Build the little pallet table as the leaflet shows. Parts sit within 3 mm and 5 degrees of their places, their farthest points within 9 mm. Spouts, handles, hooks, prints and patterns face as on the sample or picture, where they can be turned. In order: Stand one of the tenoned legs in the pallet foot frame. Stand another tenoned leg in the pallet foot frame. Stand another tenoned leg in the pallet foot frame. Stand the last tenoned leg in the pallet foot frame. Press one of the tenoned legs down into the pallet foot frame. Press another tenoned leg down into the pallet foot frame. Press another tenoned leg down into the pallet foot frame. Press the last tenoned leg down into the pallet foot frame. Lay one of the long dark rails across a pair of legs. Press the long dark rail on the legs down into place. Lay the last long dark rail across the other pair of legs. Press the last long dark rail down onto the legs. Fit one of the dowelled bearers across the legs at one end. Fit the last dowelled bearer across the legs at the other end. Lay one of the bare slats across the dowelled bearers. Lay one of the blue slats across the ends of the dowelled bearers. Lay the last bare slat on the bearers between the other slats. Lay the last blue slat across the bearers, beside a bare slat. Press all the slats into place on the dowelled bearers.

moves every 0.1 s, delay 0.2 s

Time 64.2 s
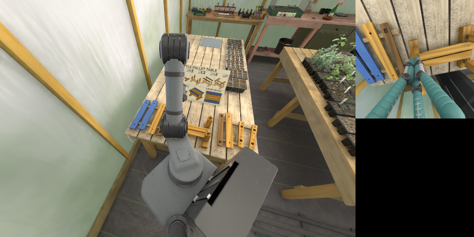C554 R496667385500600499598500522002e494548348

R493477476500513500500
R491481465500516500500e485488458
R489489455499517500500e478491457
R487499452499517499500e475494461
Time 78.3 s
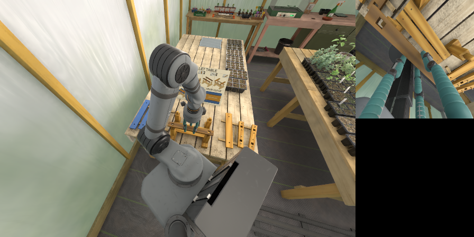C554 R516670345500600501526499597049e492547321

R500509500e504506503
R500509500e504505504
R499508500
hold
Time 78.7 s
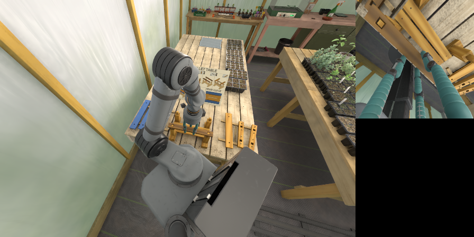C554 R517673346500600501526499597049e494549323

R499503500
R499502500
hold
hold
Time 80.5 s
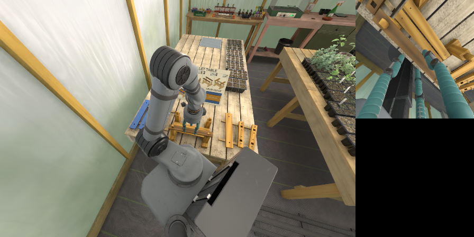C554 R519667345500600501526499597062e493546320

R544497490
R543501490
R537508491
R528513494
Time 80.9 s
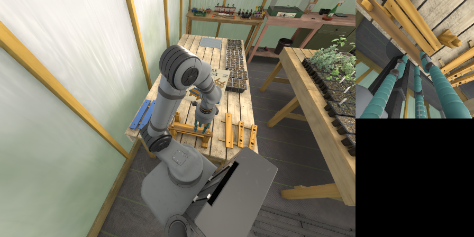C554 R536665341499600501526500597033e503548321

R515514497
R505513499
R500512500
R499511500
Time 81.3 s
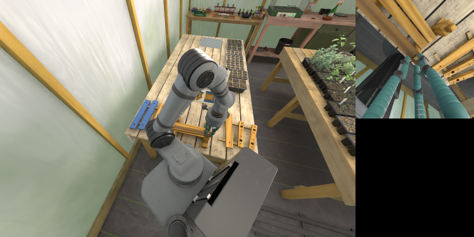C554 R546670339499600500526500597029e512551323

R500512500
R500513501
R501513501
R501516501500500500500
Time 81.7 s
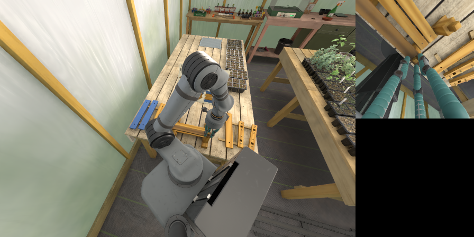C554 R546674339500600500526500597029e514553324

R502516501
hold
hold
R502499501
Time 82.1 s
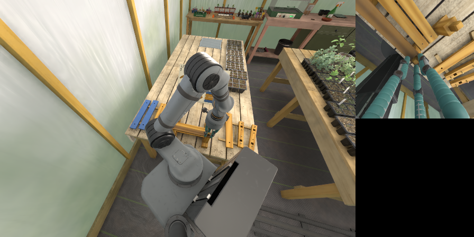C554 R547675340499600501526500597029e516553326

R502482501500500500536
R500474500
R498473499500498500500
R495468503500492500500
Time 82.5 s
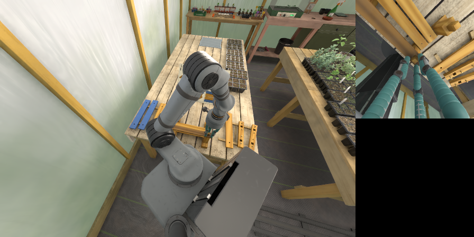C554 R547670339499600500526500597030e511550323

R492460507500487500500
R484457511499483500500
R476460515499481500500
R469468521500481500500
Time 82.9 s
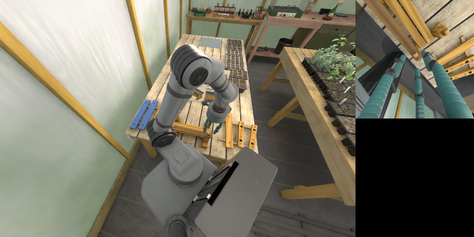C554 R544655341499600500512500599063e500545320

R464477525500481501500
R459486527500481501500
R457493529500481501500
R455501530500481501500
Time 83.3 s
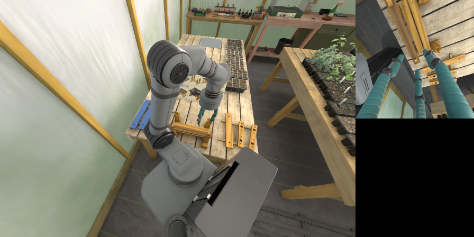C554 R531642350500600500484500599065e488543317

R454507531501481501500
R455513531501481500500
R456517530501482500500
R457522529501482501500
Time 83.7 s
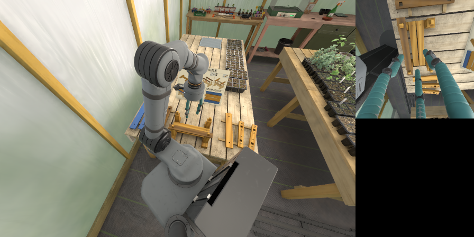C554 R512643363500600499456501590065e482544320

R459526528501482501500
R462530526501482501500
R463534525501482501500
R466538523502482501500
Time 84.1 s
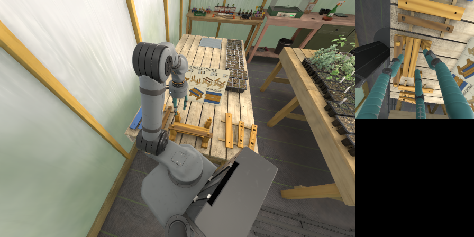C554 R494653375500600499434501575065e479548330

R470541521502482501500e488524526
R474545518501482501500e489528528
R478548515501482501500
R484549513502482501500
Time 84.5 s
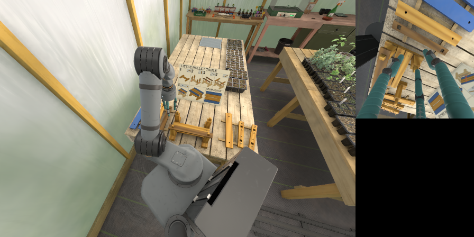C554 R480670385500600499416500554065e474559343

R490547509502484500500
R495536504502488500500
R498523502501492501500
R500511501
